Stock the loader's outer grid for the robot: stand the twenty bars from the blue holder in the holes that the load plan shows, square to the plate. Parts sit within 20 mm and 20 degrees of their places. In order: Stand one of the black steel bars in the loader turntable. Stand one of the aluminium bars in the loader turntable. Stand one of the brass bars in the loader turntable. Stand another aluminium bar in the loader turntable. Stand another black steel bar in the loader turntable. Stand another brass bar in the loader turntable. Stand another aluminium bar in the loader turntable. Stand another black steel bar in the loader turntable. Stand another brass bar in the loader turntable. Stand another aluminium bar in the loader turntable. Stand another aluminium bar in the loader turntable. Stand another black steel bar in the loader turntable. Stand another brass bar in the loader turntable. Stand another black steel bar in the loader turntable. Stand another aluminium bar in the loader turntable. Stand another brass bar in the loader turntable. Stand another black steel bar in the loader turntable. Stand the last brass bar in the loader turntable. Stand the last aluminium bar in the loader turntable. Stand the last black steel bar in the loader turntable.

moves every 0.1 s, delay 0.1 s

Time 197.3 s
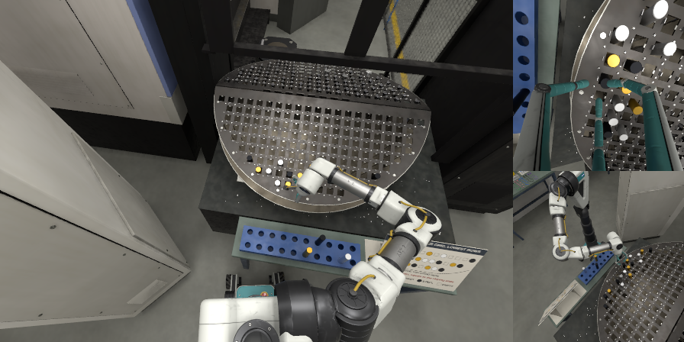C561 R557773375505594533541468586042t500471699i524514699m478514699e624683304

R509512428488500501500m499500500
R509516428488500501500t500501500i499500500e520493472
R509517428488500502500e519491472
R509517428488500502500
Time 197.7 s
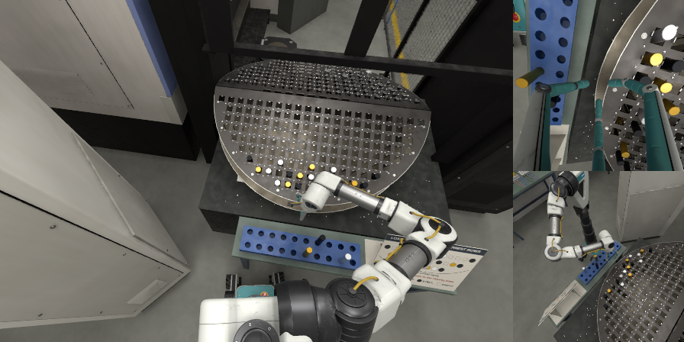C561 R560777352504598521541479589043t500472699i524514699m476514699e631681296

R510519428488500502500
R509521429488500502500
R509524432488500502500
R508526437489500501500
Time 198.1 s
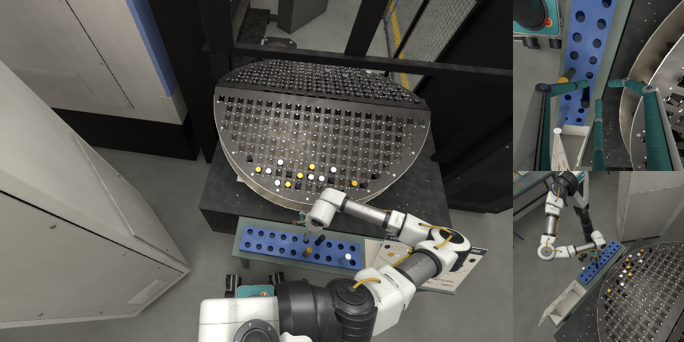C561 R563783329502600509541491591043t500472699i524514699m476514699e636679288

R506526448492500501500
R504522461
R502515476
hold
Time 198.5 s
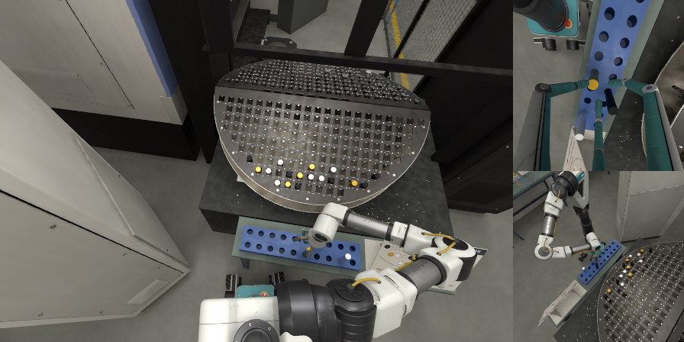C561 R565791313500600500541499591043t500472699i524514699m476514699e638680282

R499502495499500500500
hold
hold
hold
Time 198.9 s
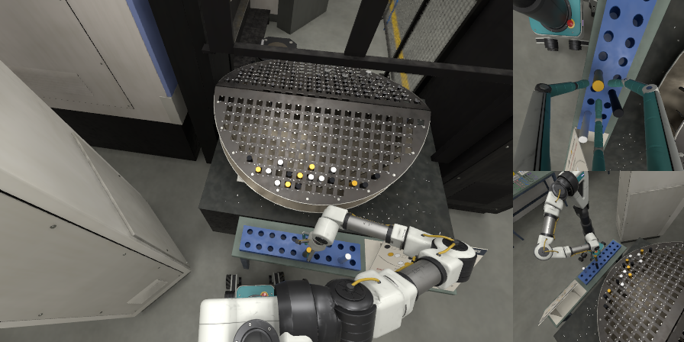C561 R565793311500600499541500591043t500472699i524514699m476514699e638680281

hold
hold
R499499500
R499500501
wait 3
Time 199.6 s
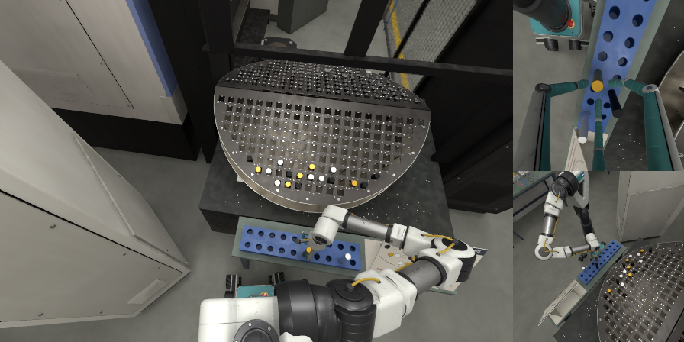C561 R565793311500600499541500591043t500472699i524514699m476514699e638681281

hold
R499508498t500504500i496497500m504498500
R500517498
R500523498t500504500i496498500m504498500
R500522498t500504500i496498500m503497500
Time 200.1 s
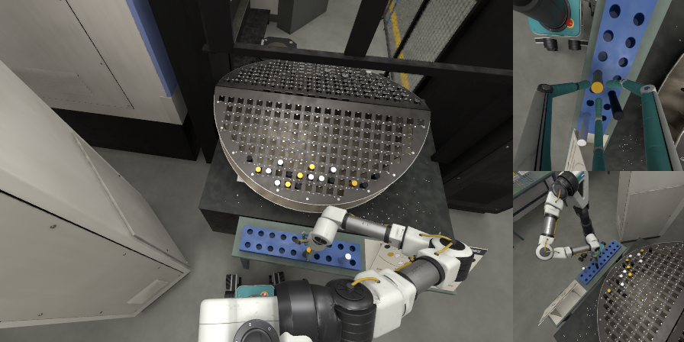C561 R565796311500600499541500591035t500476699i521512699m480512699e638682282

R499515498t500504500i496498500m503497500
R499507499501499500500t500504500i496498500m503498500
R499502499t500499500i496498500m504498500
Ri496498500m504498500
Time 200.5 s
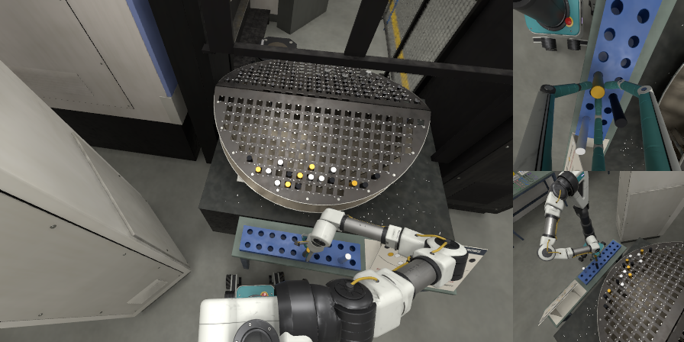C561 R565801311500600500541500591026t500479699i516510699m483509699e636684282

R499500499500500500500i501500500m504498500
Rt500508498i491495497m509495497
Rt500525491i471483486m529484486
Rt500532487i461477479m538478479
R499496499t500530488i462478480
R499480499i463477480
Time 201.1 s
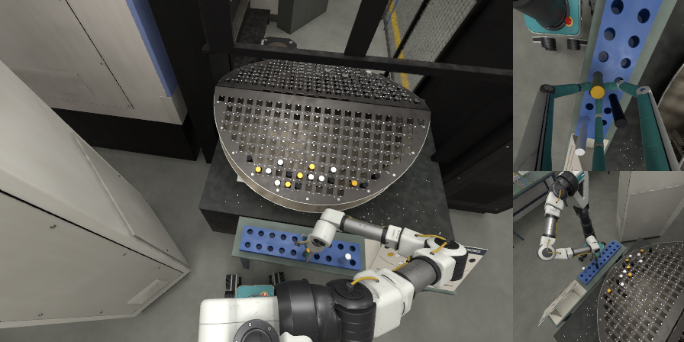C561 R565801311500600500541500591021t500481698i513509699m487509698e636684282

R499462499m535477481
R498442500t500533487i459474476m540475477
R498428500t500537484i454471471m545472472
R501424507496501501500t500541481i450468467m549470467
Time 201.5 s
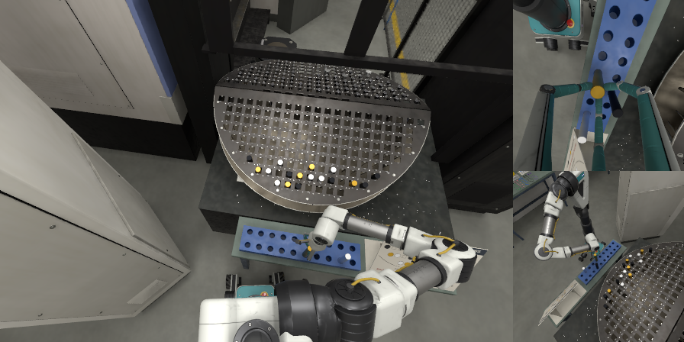C561 R565791311500600500541500591021t500481698i513509699m487508698e638680280

R503425515492501501500
R507432529490502502500i451468467
R510439541491503502500
R513448551496504501500
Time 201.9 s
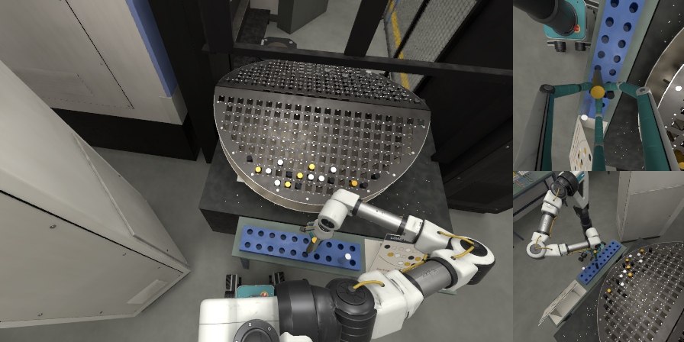C561 R567769316499600493542507590020t500481698i513509699m488508698e641672279

R514455557501505500500e498488512
R515462560506505498500e497490513
R516467562508505498500e495493514
R517470563509504498500e495493514
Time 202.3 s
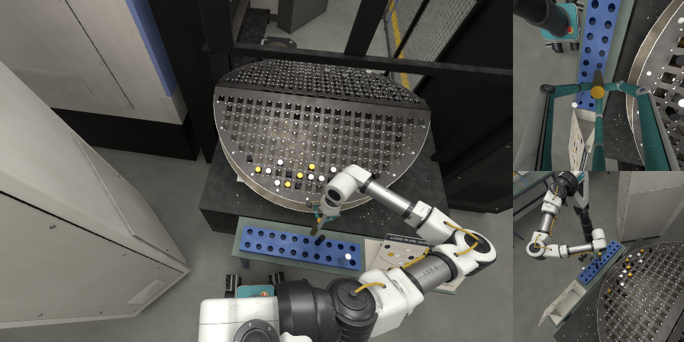C561 R571755334499600493547506588020t500481698i513509699m488508698e640668283

R517472564509504498500
R517475565509504497500
R516479566509504497500
R514487566507504498500
